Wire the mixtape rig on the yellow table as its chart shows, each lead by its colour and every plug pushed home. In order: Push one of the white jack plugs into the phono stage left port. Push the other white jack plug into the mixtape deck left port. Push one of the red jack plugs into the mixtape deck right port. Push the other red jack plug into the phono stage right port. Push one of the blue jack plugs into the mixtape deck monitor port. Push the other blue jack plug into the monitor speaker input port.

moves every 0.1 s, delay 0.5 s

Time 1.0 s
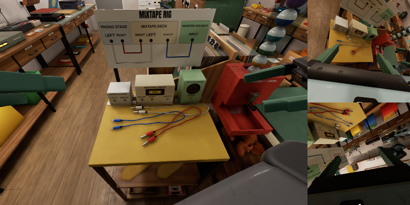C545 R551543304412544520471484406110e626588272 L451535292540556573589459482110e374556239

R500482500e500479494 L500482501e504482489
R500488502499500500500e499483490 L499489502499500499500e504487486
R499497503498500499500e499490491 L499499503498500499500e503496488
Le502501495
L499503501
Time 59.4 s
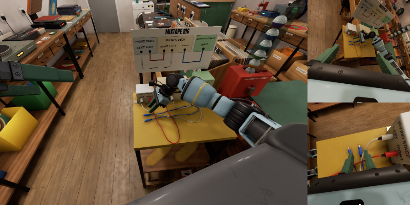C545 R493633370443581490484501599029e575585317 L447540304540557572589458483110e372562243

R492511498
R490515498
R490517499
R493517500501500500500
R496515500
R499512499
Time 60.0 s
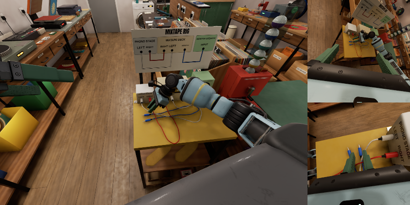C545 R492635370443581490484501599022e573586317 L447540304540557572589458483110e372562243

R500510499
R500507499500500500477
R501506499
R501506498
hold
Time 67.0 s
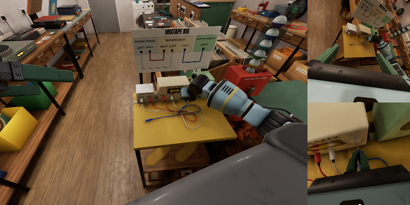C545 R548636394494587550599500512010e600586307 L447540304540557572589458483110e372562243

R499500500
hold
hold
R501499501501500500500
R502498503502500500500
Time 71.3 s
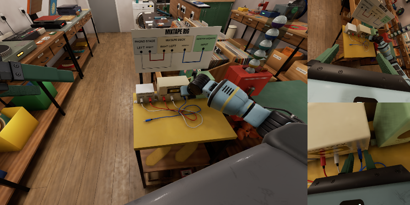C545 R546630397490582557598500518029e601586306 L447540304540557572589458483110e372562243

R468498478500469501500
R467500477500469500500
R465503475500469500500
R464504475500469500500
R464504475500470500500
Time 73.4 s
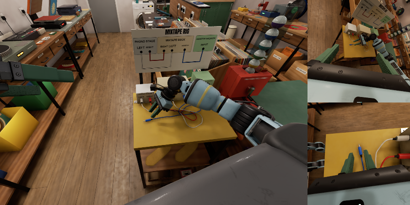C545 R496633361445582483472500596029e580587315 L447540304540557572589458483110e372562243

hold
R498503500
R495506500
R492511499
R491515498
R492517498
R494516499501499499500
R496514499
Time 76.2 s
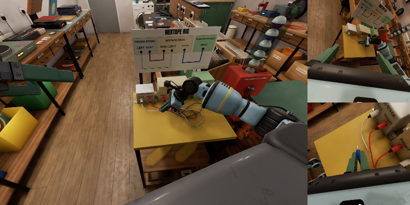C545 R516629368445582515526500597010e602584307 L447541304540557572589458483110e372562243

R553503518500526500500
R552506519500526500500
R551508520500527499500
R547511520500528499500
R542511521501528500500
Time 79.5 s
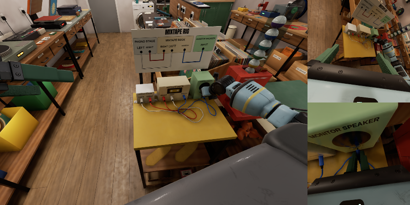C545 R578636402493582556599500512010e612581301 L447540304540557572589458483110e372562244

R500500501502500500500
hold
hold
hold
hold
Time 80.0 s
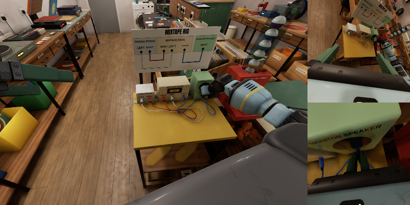C544 R578636404493583555599500512010e610581303 L447540304540556572589458483110e372562244

R500500500502500501500
R500500498
hold
hold
hold
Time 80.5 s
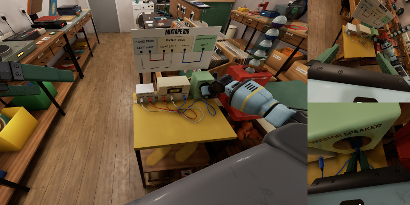C545 R578636403493583556599500512010e611581302 L447540304540557572589458483110e372562244

R500499499499499500520
hold
R500499500500500500500
R500499500
R500494498
R500486495
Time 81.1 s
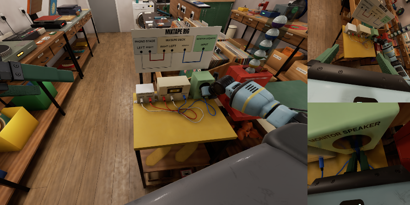C545 R578636403493581558599500512010e612581301 L447540304540557572589458483110e372562243

R502475490
R504465484500500500540
R506459477500500500540
R508458472499500500540
R512462468499500500540
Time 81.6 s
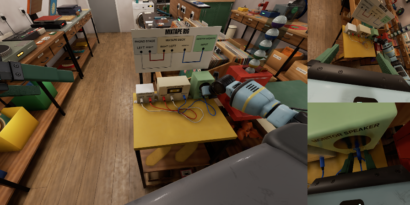C545 R578634402493582557599500512030e613580300 L447540304540557572589458483110e372562243

R514467467499500500540
R515475469500500500533
R514482474
R511489481
R508494487
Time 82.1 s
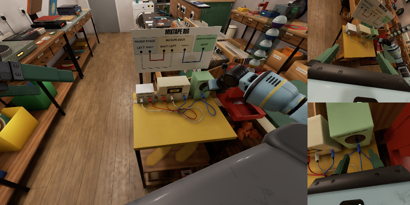C545 R580616393493581558599500512063e623570295 L447540304540557572589458483110e372562243

hold
R501499498
hold
hold
hold
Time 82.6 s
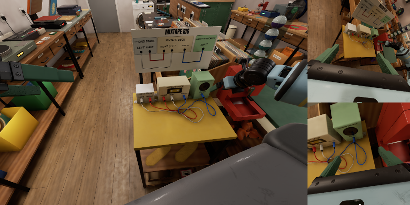C545 R587603378493581558599500512110e635549282 L447540304540557572589458483110e372562244

hold
hold
hold
hold
hold
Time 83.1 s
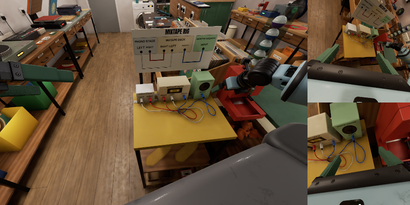C545 R588603376493582557599500512110e636548282 L447540304540557572589458483110e372562243

hold
hold
hold
hold
hold
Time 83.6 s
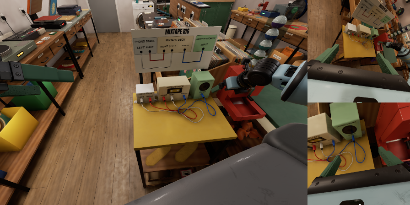C545 R588603376493582557599500512110e636548282 L447540304540557572589458483110e372562243

done
